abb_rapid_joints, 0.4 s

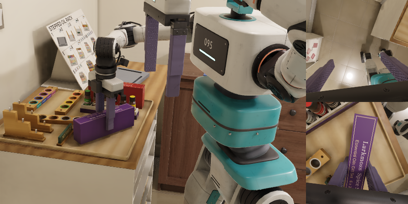R joints 68 47 -73 117 -103 98 -137, 396 -188 48, 0 0 -100, -42 91 0, 41. L joints 140 48 -102 100 -52 109 -125, 370 239 368, 0 0 -100, 0 -100 0, 128. Torso joints 375. Base. Camera 617 908 631, -30 -86 -41, -95 31 6
T_ROB_R: MoveAbsJ [68.5,46.9,-72.9,117.2,-102.7,97.6,-137.5], vmax, fine, tool0;
T_ROB_R: g_MoveTo 41.3;
T_ROB_L: MoveAbsJ [140.2,48.0,-102.2,99.9,-52.2,109.0,-125.1], vmax, fine, tool0;
T_ROB_L: g_MoveTo 128.0;
Set_torso [374.9];
Set_base [0.0,0.0,0.0];

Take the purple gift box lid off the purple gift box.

T_ROB_R: MoveAbsJ [67.7,46.9,-73.4,116.9,-103.7,96.8,-137.6], vmax, fine, tool0;
T_ROB_R: g_MoveTo 27.8;
